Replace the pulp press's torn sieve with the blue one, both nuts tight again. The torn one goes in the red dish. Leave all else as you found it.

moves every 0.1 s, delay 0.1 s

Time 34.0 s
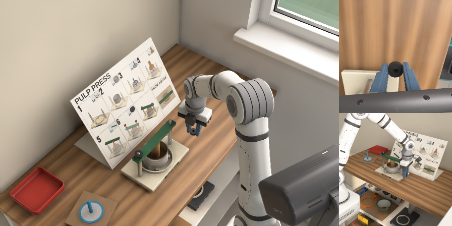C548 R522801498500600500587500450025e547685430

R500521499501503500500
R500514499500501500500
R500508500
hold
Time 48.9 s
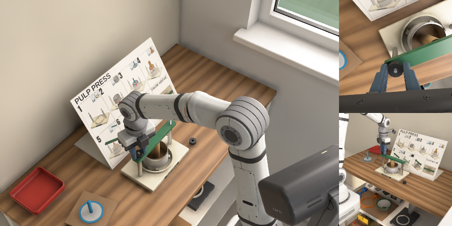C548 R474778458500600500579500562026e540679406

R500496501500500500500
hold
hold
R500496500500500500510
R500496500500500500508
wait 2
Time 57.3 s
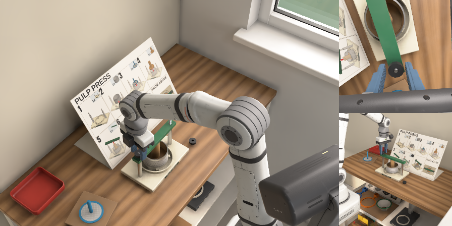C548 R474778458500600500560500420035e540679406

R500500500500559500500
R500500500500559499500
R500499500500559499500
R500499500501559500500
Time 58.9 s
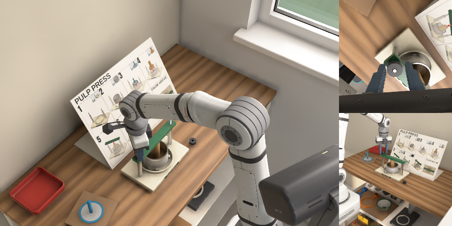C548 R474778458500600500479500598035e540679406

R500500500501556500483
R500500500501534500500
R500499500500512500500
hold
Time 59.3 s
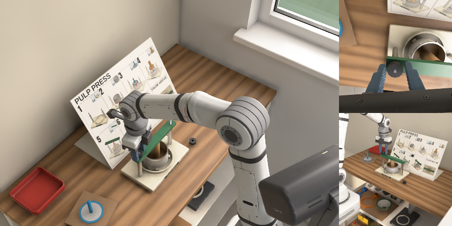C548 R474778458500600500542500591031e540679406

hold
hold
R500499501500495500500
R500499501500475500500
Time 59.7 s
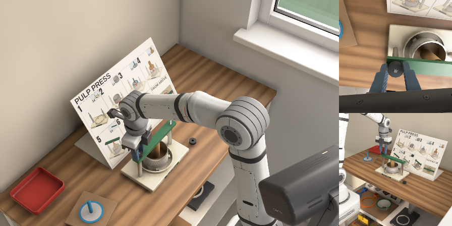C548 R474778458500600500542500591027e540679406

R500498501500453500500
R500497501500442500500
R500496501499439500500
R500495501499439500500
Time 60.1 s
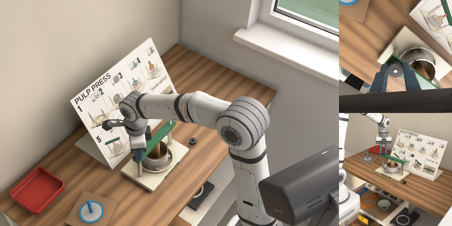C548 R474778458500600500475500597027e540679406

R500494501499440500500
R500494501499440500500
R500494501500440501500
R500494501500439501500
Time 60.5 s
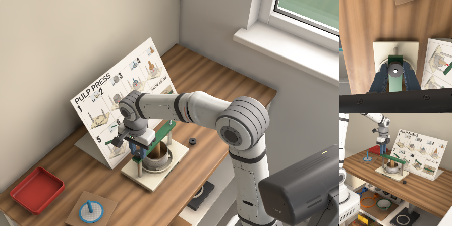C548 R474778458500600500409500541027e540679406

R500494501500439500500
R500494501500440500500
R500494501499440500500
R500494501499440500500
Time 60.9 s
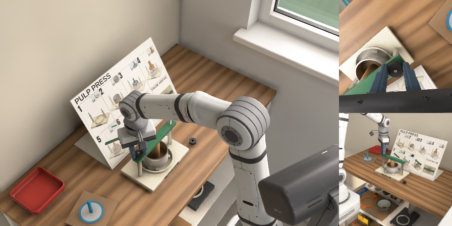C548 R474778458500600500411500454027e540679406

R500494501500440501500
R500494501500439501500
R500495501500440501500
R500495501500441501500
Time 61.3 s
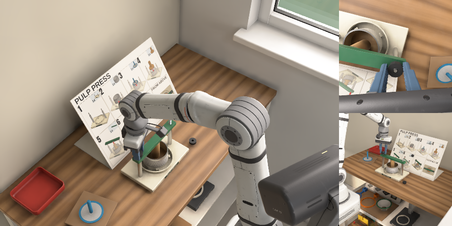C548 R474778458500600500481500402027e540679406

R500495501499440500500
R500495501499440500500
R500495501499440501500
R500495501500440501500
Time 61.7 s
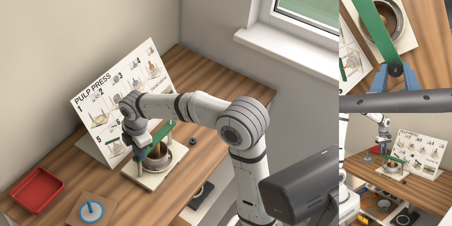C548 R474778458500600500565500424027e540679406

R500495501500441500500
R500495500500441500500
R500499500499441500500
R500501500499441500500
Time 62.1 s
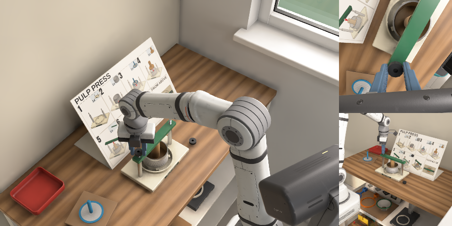C548 R474776458500600500600500492027e541679406

R500501500500445500500
R500500500500465500500
hold
hold
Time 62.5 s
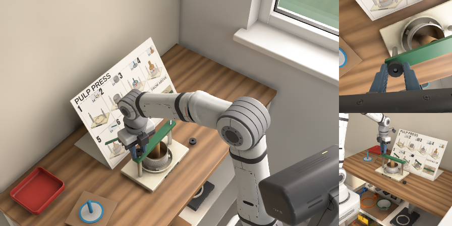C548 R474777458500600500578500563027e541679406

R500500500500500500500
hold
R500498500
R500489500
R502482499500502500500
R508486491500508500500
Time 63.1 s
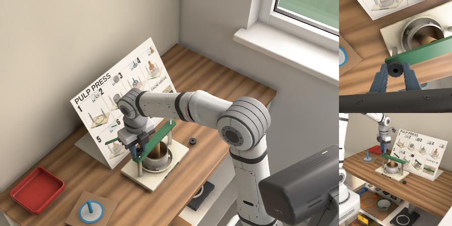C548 R474775458500600500578500563027e541679406

R515497483500514500500
R521513476500517500500
R523527474500517500500
R524533473500517500500
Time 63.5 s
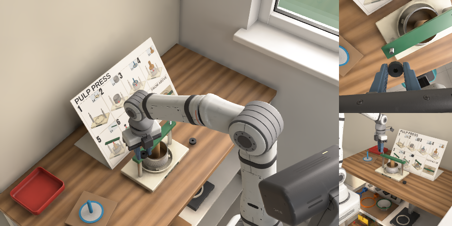C548 R479772453500600500586500551027e547677400

R524534473500517500500
R524534473500517500500
R523535474500517500500
R516539481500515500500
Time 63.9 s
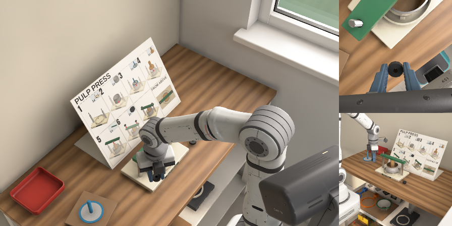C548 R490789439500600500597500523027e552676397

R509542489500511500500
R504537496500507500500
R502527499500504500500
R501518500
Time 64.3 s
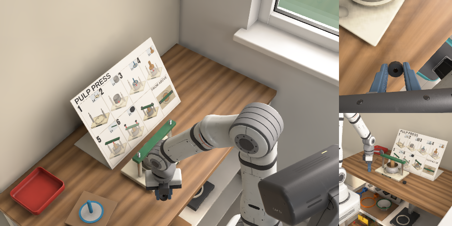C548 R495806434500600500600500506027e546677400

R500512501
R500506500
hold
hold
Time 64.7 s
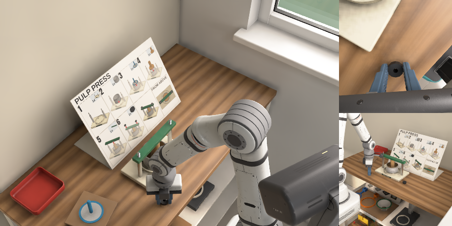C548 R495812434500600500600500504027e541679403

R500501500500500500514
hold
hold
R500500500
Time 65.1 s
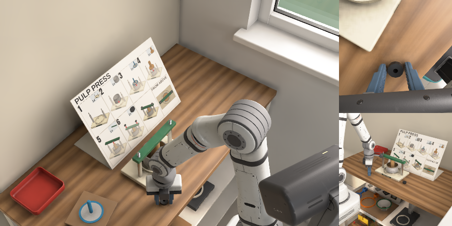C548 R495812434500600500600500504038e541679403

R500497500
R500487500
R500476500500502500505
R500465503500505500500
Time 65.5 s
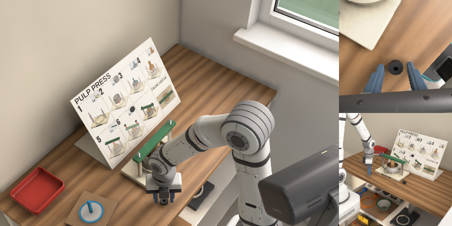C548 R495809434500600500600500504045e542678402

R498457507500508500500
R497456514500510500500
R496458521500511500500
R494463528499513500500
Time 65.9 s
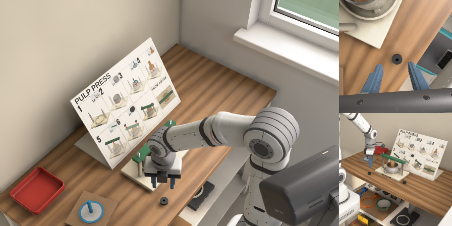C548 R494791438500600501600500491046e554676395

R493468533500514499500
R492472538500514499500
R491474540500515500500
R492476540500515500500
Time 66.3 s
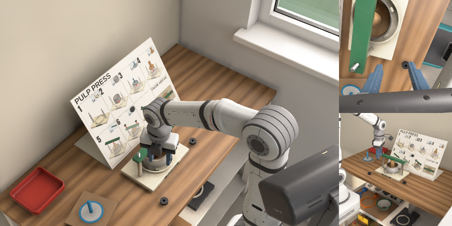C548 R491776453500600500596500471046e554676397

R492477540501514500500
R492481541501515500500
R493488538500516500500
R495503525500512500500
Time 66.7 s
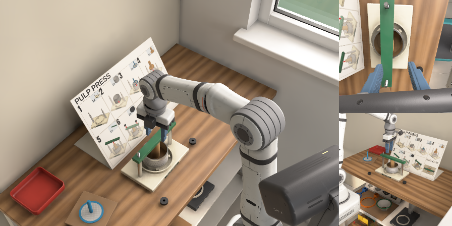C548 R488767471500600500586500449046e548677405

R497515511501507500500
R499513503501503500500
hold
hold
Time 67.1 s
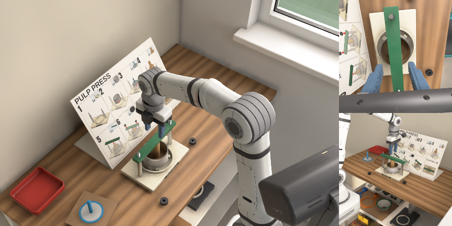C548 R487771476500600500581500441046e544679410

hold
hold
R500512499
R500523499
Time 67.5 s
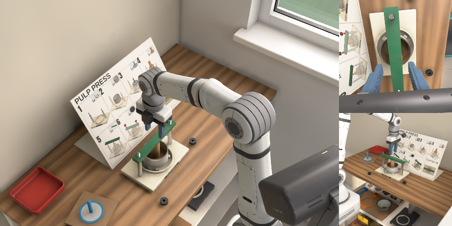C548 R487772476500600500581500441046e544679410

R500526500
R500523500
R500513500
R500504500
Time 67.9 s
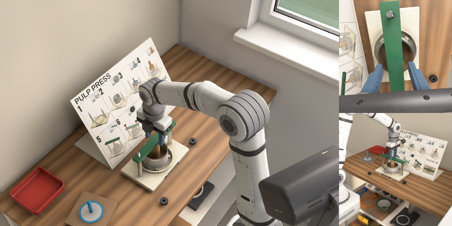C548 R487782476500600500581500441046e541680413

hold
R501500500500500500473
hold
hold
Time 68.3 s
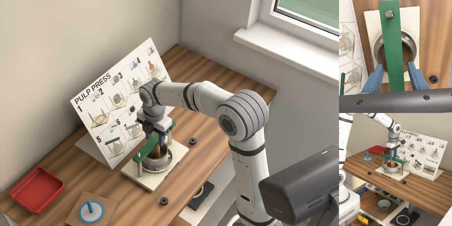C548 R487783476500600500581500441044e541680414

hold
hold
hold
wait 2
R499489500
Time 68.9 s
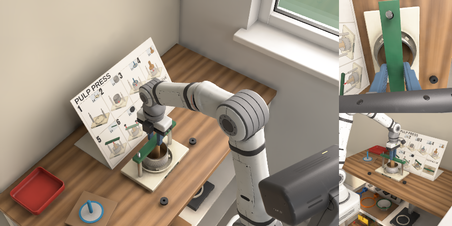C548 R487783476500600500581500441027e541680414

R499478500
R500472500
R502473499
R511485496
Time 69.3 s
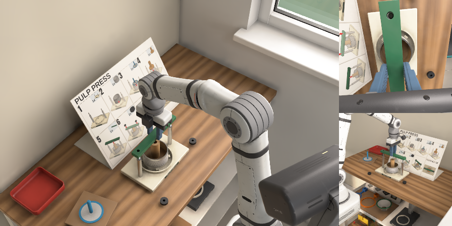C548 R487774476500600500581500442027e543679411

R522500492
R529517490
R530529489
R530535489
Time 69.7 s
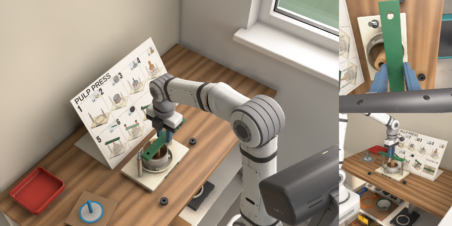C548 R497777472500600500581500441027e548678407

R531535488
R531535488
R530536488
R526537490
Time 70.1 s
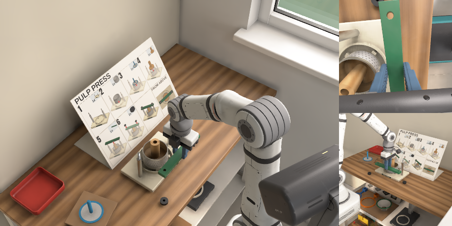C548 R509791468500600500581500441027e551677406

R521537492
R511532496
R504525499
R500517499
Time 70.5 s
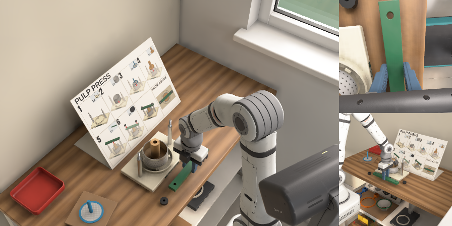C548 R517808464500600500581500441027e549679411

R500511499
R500505500
hold
hold
R500501500500500500515
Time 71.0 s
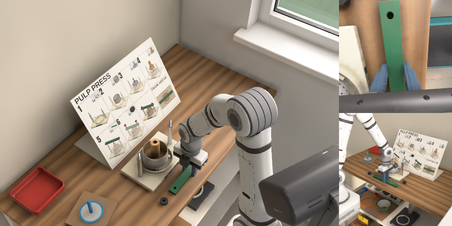C548 R517812464500600500581500441027e546680416

hold
hold
hold
hold
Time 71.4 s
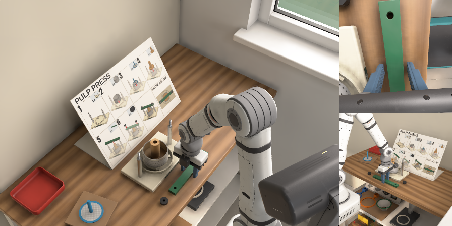C548 R517813464500600500581500441042e546680416

hold
R500494500
R500483500
R500470500500500500508
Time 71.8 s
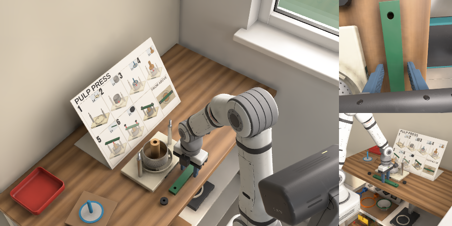C548 R517811464500600500581500441042e547680415

R499460501
R496455502
R490455504
R482460507
